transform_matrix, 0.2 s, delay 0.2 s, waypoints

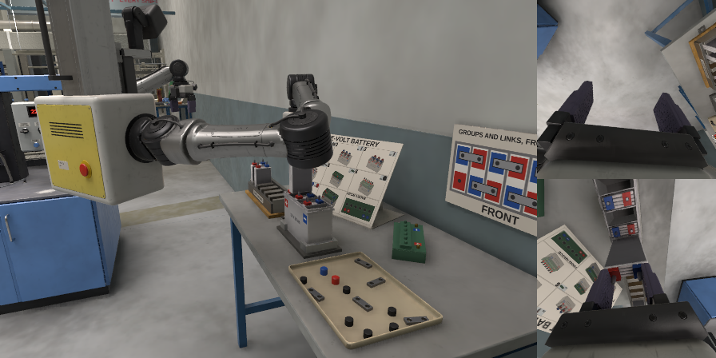R 354 -451 286, 0 0 -100, -78 63 0, 45. L 548 233 368, 0 0 -100, 0 -100 0, 94. Base. Camera -563 -929 477, 81 52 -27, 54 -84 -3
right matrix: -0.626 -0.780 0.000 0.354 -0.780 0.626 0.001 -0.451 0.000 0.001 -1.000 0.286; gripper: 0.045
left matrix: 1.000 0.000 0.000 0.548 0.000 -1.000 0.001 0.233 0.000 -0.001 -1.000 0.368; gripper: 0.094
base: 0.000 0.000 0.000

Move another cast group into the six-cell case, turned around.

right matrix: -0.626 -0.780 0.000 0.355 -0.780 0.626 0.000 -0.453 0.000 0.000 -1.000 0.275; gripper: 0.036
left matrix: 1.000 0.000 0.000 0.548 0.000 -1.000 0.000 0.232 0.000 0.000 -1.000 0.368
base: 0.000 0.000 0.001
